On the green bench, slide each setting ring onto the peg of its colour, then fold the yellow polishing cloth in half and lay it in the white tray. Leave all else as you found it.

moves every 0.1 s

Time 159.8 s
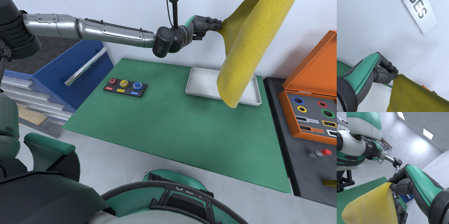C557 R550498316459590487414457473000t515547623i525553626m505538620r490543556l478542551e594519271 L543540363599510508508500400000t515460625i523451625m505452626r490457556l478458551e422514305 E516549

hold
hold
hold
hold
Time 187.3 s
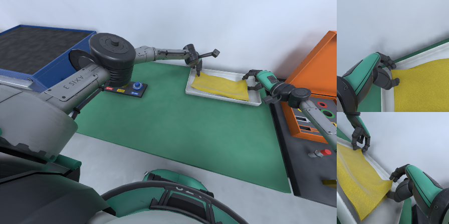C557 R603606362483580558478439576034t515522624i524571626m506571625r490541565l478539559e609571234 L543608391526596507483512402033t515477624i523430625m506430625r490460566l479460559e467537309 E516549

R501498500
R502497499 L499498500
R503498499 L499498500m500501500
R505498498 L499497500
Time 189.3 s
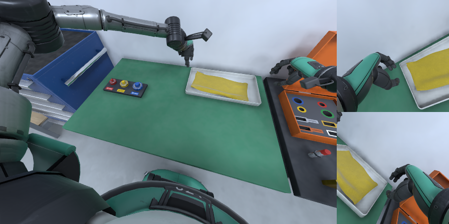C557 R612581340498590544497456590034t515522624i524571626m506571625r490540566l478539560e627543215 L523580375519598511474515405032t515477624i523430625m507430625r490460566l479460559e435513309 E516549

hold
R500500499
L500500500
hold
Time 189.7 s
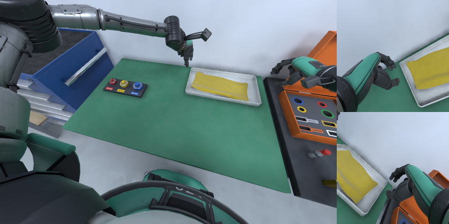C557 R612580340499590543498457590034t515522624i524571626m506571625r490540566l478539560e627543214 L523580375518598510474515405032t515477624i523430625m507430625r490460566l479460559e434513308 E516549

hold
hold
hold
hold
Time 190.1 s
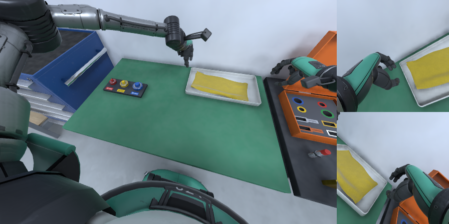C557 R612580340499590543498457590034t515522624i524571626m506571625r490540566l478539560e627543214 L523580375519598510474515405032t515477624i523430625m507430625r490460566l479460559e434513308 E516549

hold
hold
hold
hold
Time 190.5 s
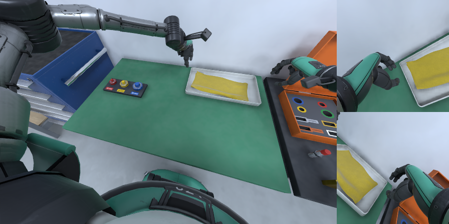C557 R612580340499590543498457590034t515522624i524571626m506571625r490540566l478539560e627543214 L523580375519598510474515405032t515477624i523430625m507430625r490460566l479460559e434513308 E516549

done
